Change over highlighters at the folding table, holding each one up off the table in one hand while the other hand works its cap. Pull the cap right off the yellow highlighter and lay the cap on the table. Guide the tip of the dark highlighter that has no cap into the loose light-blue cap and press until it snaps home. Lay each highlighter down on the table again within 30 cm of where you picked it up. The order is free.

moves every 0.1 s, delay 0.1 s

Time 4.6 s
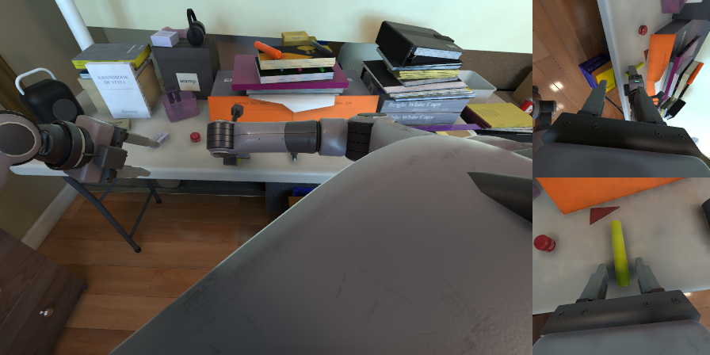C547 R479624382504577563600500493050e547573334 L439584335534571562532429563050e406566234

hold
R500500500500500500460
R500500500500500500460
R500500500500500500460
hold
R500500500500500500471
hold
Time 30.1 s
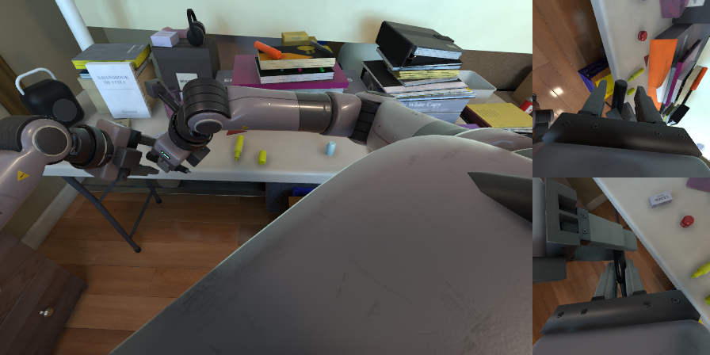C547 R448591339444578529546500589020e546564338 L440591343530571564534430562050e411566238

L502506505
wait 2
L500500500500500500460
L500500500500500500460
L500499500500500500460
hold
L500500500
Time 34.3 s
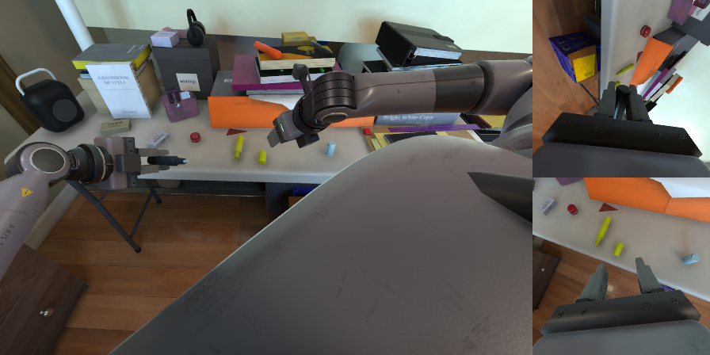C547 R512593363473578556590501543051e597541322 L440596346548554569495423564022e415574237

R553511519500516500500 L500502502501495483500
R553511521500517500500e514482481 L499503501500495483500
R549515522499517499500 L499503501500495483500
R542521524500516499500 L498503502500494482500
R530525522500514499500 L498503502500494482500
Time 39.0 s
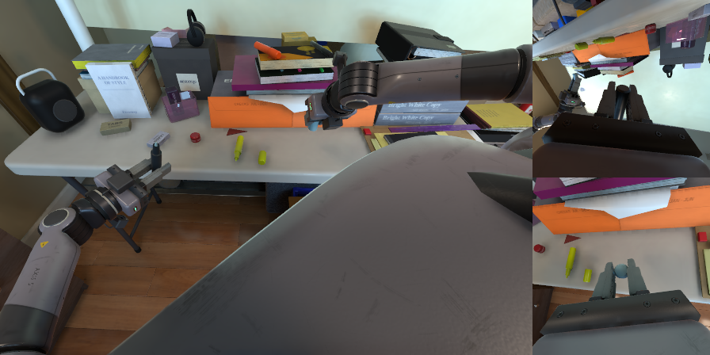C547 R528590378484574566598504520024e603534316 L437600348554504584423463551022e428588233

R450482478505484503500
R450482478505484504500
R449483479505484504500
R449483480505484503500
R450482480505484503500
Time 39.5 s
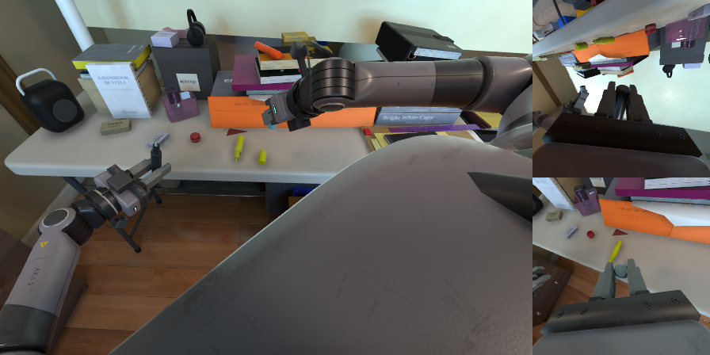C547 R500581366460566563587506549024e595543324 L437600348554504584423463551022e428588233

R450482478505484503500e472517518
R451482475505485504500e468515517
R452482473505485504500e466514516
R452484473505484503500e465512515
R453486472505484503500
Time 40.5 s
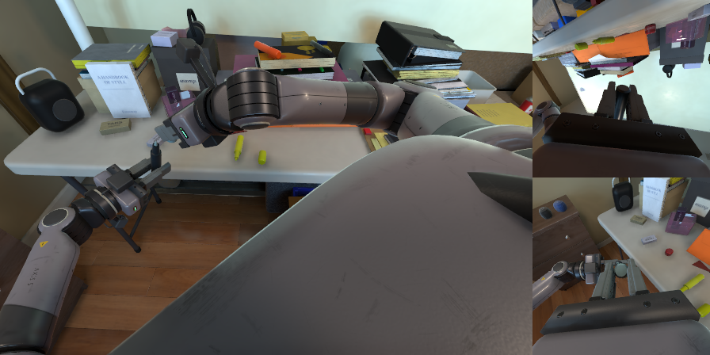C547 R453571338424550541548500588024e561560338 L437599348554504584423463551022e428588233

hold
hold
hold
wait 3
R493499505
R486498509
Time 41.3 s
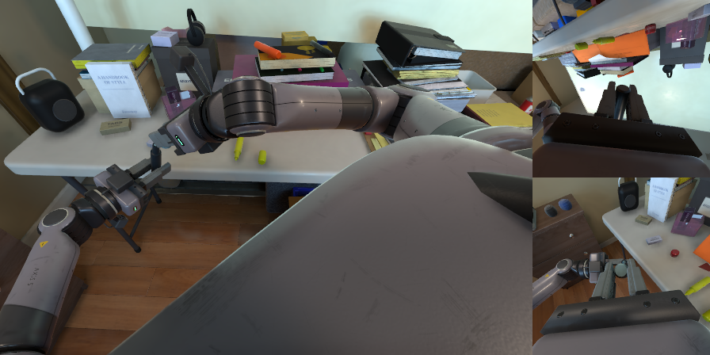C547 R451571337423550540546500589024e559561338 L437599348554504584423463551022e428588233

R485500509
R489502506
R493505504
R495508502
R497509501
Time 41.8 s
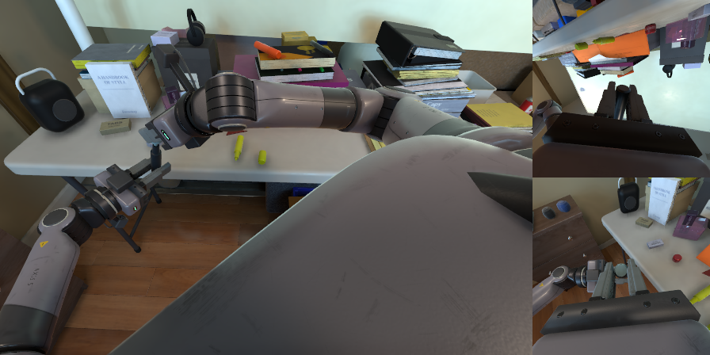C547 R445573341423550540546500589024e554563338 L437599348554504584423463551022e428588233

R497508501
R497508501
R498507501
R499504501
hold
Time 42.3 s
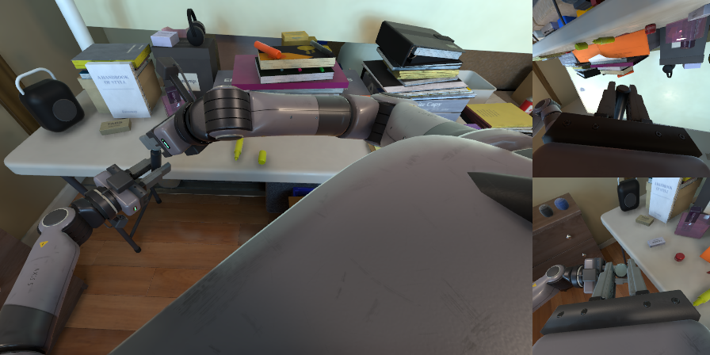C547 R444577342423550540546500589024e553565338 L437599348554504584423463551022e428588233

hold
hold
R499504501
R497508501e500500500
R496509501
R497508502
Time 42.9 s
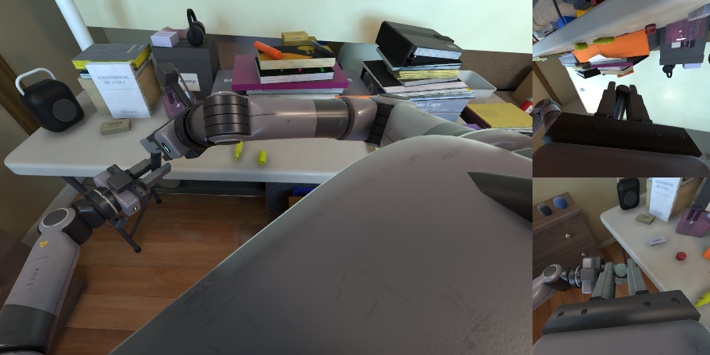C547 R442580342423550540546500589024e553565337 L437600348554504584423463551022e428588233

R497510502
R497510502
R497510501
R497511502
R498510502
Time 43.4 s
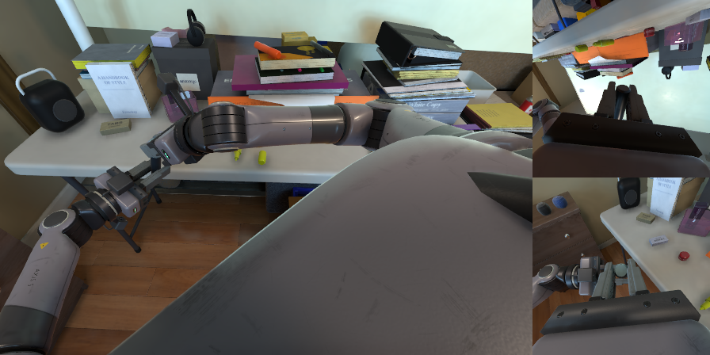C547 R441583342422549540546500589024e552567337 L437601348553505585422463551022e428588233

hold
hold
R500503501
R502499501
R503496500
R503495500
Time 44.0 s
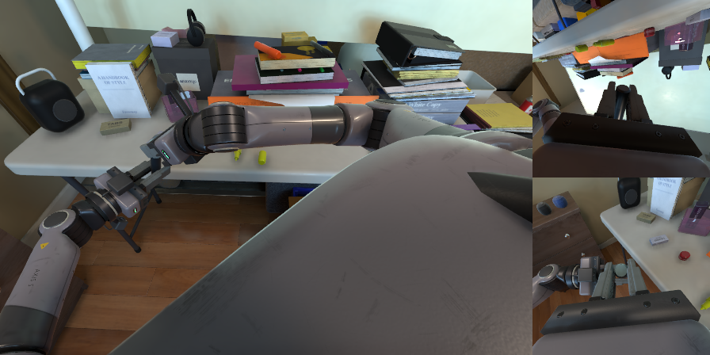C547 R442582342423549540546500589024e553567337 L437600348554504584422463551022e428588233

R502497500
R501499500
hold
hold
R500499500500500499530
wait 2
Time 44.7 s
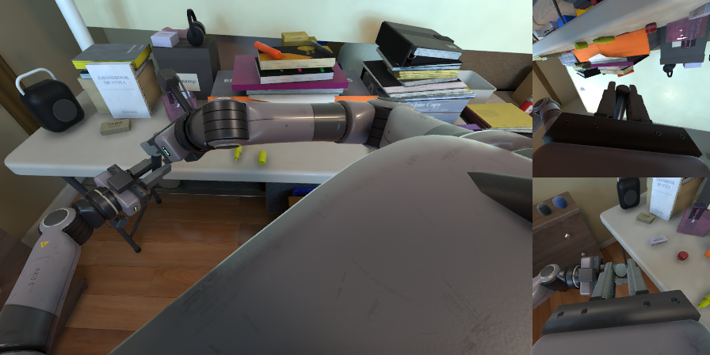C547 R442581342423550540546500589024e553567337 L438599348554503584423463551022e428588233

hold
hold
hold
hold
R501500500500500500500
R502501499500500499500 L501499500501501502500
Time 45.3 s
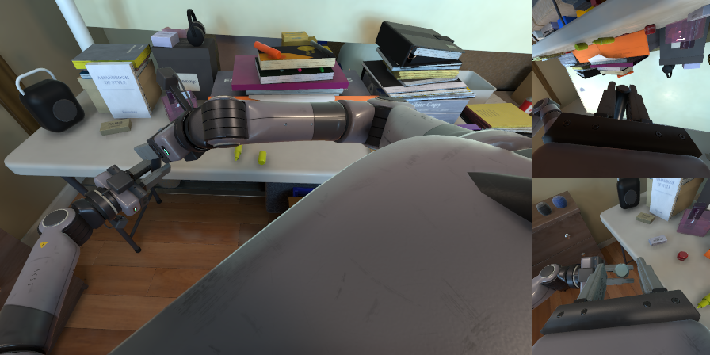C547 R442581342423550540546500589054e553566337 L437600348554504584422463551022e428588233

R505502497499500497500 L501498499501503506500
R506503496498500496500 L502498499501504510500
R507503497498500496500 L502498499501505514500
R506503497498500495500 L503497499502507516500
R506504497498500495500 L503497498501507517500
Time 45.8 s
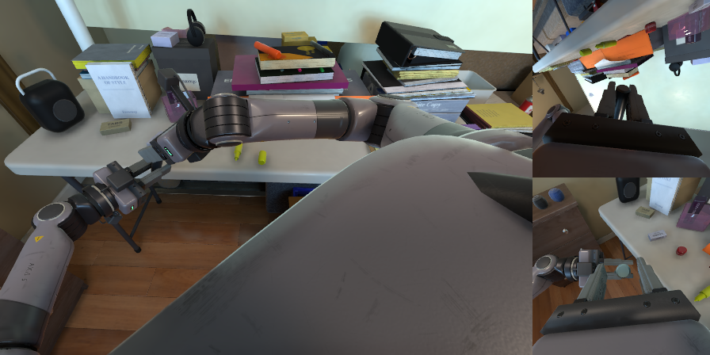C547 R445582341426554539546500589054e553565337 L438599348557510581431451554022e425586234

R504504497497499496500 L502498498501506517500
R504504498497500496500 L501497498501506517500
R504504499498500495500 L502497499501506517500
R503505498498500495500 L502497499501506517500
R503505498498500496500 L501498498500506518500
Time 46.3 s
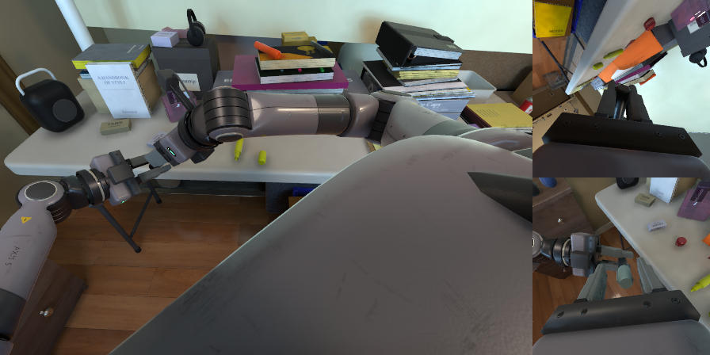C547 R447584340430562536546500589054e553564338 L439597347560528575458432560022e421581236

R502505498498500496500 L500498498500505518500
R502505499498500495500 L501497499500505517500
R501505499498500495500 L501497499500505517500
R500506500498500496500 L501497499500504518500e496492503
R500506500498500496500 L500498498500504518500
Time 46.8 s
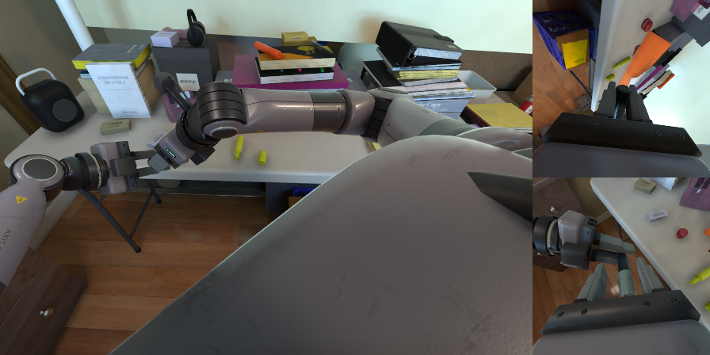C547 R448587339436569533546500589054e551563338 L440596346555547569488423562022e417575237

R499506500498499495500 L501497499499504518500
R499506500498499495500 L500497499499504518500
R499507501498500496500 L501496499500503517500
R498506501498500496500 L500497499500503517500
R498505501498500497500 L500497499499502515500
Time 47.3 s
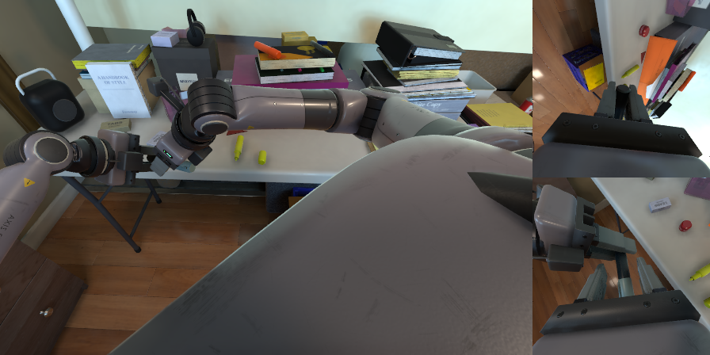C547 R448590339442576530545500589054e548563339 L440594346540564565519424562022e414570239

L500497499499502511500
L500498500500501507500
L500500500
hold
hold
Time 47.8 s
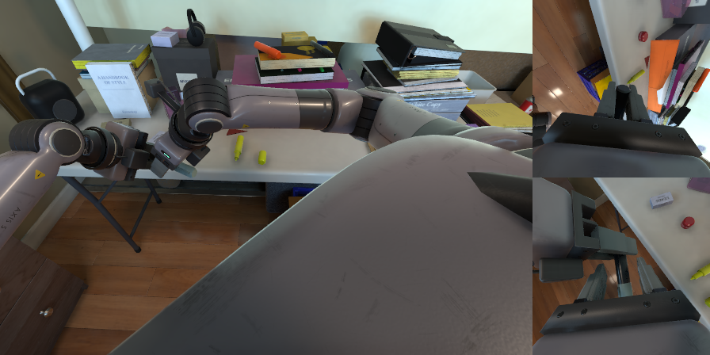C547 R447591339444578528545500589054e547563339 L440593345530571564534429562022e414566240

R500499500
R500498500500499499460
R500498501500499499460
R500499501500500500460
hold
R500500499500500500463
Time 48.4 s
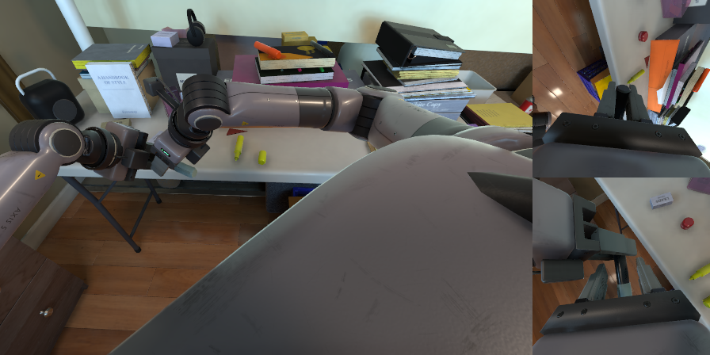C547 R447591339444578528545500590023e547562339 L440593345530571564534429562022e414566240

hold
hold
hold
hold
hold
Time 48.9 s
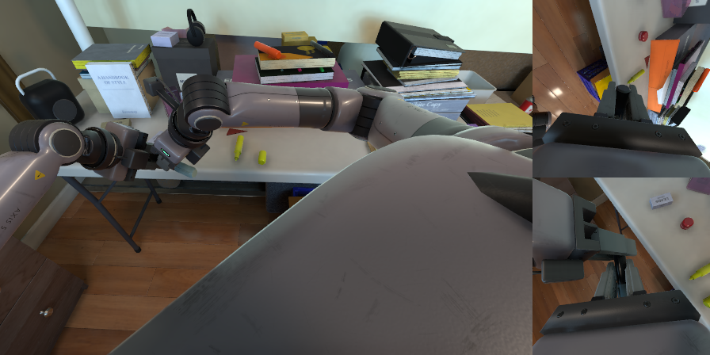C547 R447591339444578528545500589019e546562339 L440594345530571564534429562022e414566240

hold
L500500500500500500528
hold
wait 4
L499496497
L496490491
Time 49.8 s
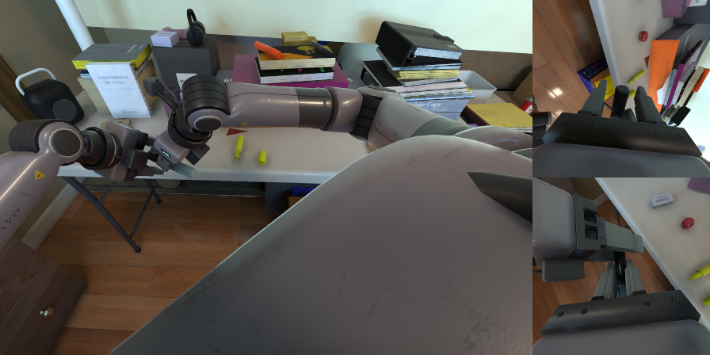C547 R447591339444578528544500590019e546562339 L440593345530571564534429562050e413566240

R506500506500502500500 L492483485
R515500514500505500500e515495501 L489477479
R526502522500509500500e526492501 L489473476
R535505528500514500500e532494499 L489473476
R540508529499517500500 L491478480
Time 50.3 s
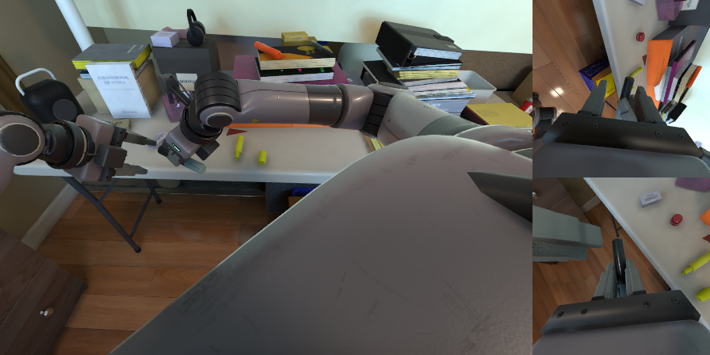C547 R456591346447578534553500585019e556560339 L436582335530571564534429562050e403564232

R540510528499518500500 L493484486
R539511526500519499500 L496490491
R539512525500519499500 L498496496
R539511524499519500500
R540511525499519500500
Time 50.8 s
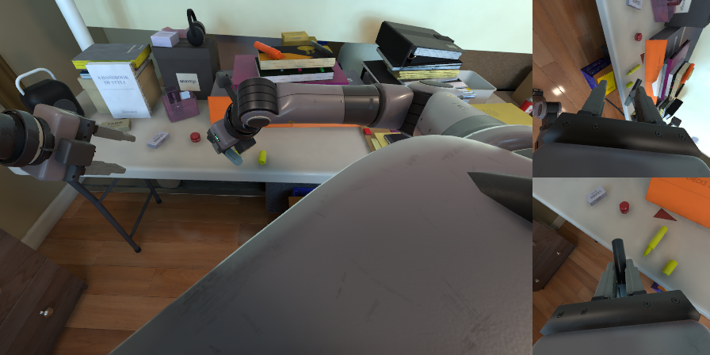C547 R476596359460578547577500564019e569559336 L433576329530571564534429562050e400563229

R540511525500518500500
R540511524500518499500
R540511524500519499500
R540512524500519500500
R540512523499518500500
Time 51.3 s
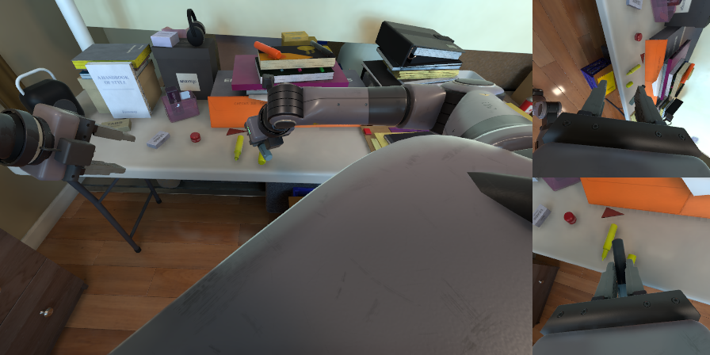C547 R498602372479579558594500533019e580556332 L433576329530571564534429562050e400563229

R540512523499518500500
R539516523500518499500
R537523523500517499500e506497497
R528528520500513500500
R513529513500506500500
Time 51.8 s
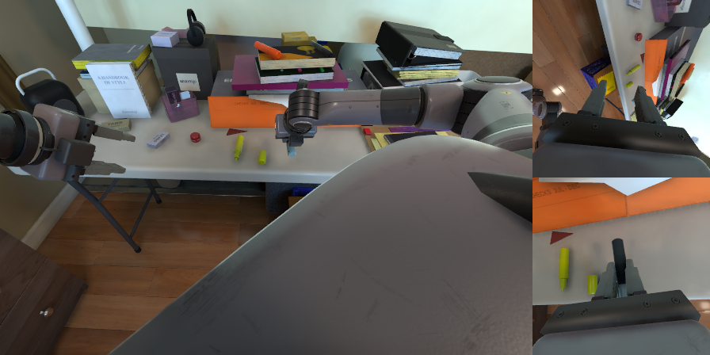C547 R519611385500580561600500500019e586554329 L433576329530571564534429562050e400563229

R502527506
R500519502
R500510500500500500529
R500504500
hold
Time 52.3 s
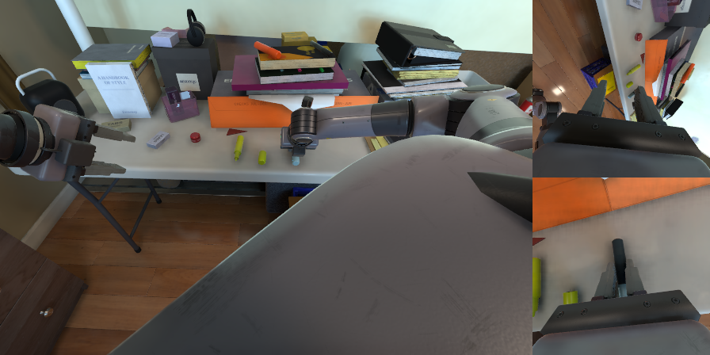C547 R523623389504579561600500494019e584558329 L433576329530571564534429562050e400563229

hold
hold
hold
hold
hold
hold
